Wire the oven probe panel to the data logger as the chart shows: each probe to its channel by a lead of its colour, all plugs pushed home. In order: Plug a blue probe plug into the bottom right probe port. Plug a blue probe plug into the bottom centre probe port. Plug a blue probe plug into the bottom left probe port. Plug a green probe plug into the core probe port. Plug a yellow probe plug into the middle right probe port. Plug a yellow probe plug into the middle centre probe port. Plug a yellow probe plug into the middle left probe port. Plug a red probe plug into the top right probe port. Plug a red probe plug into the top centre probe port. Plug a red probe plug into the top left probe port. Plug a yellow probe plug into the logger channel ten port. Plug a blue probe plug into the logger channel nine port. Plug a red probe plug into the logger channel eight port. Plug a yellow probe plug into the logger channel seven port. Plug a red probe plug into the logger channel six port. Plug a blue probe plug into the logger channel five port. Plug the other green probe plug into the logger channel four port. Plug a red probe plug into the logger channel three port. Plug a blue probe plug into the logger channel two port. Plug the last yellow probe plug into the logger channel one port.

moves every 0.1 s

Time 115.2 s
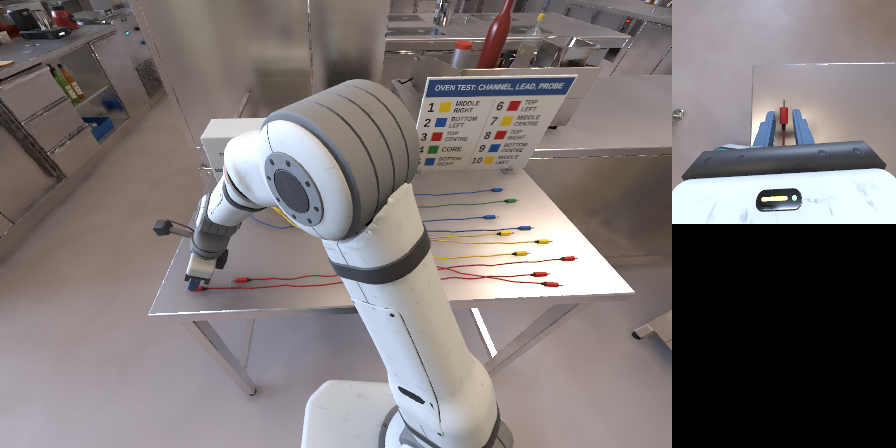C546 R416639341450586495490500599025e499528296 E503546

R497511499500508500500
R498511500500507500500
R499512500
R500513500
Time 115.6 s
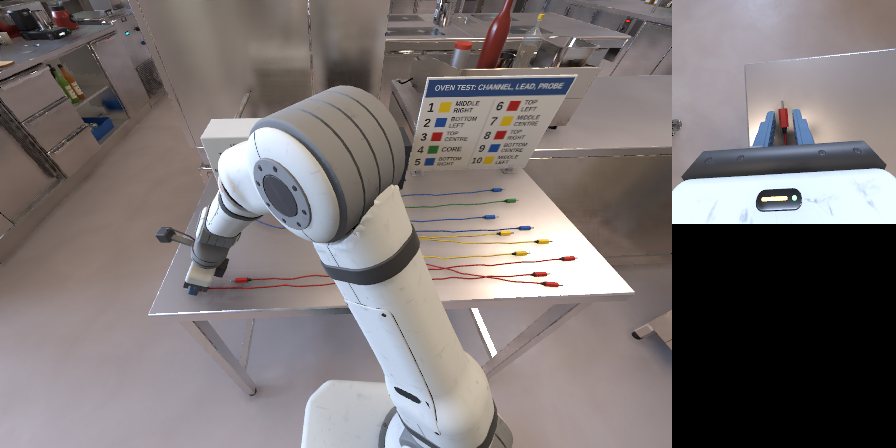C546 R415644341450586499497500600025e497529297 E503546

R500510499
R500505499
hold
hold
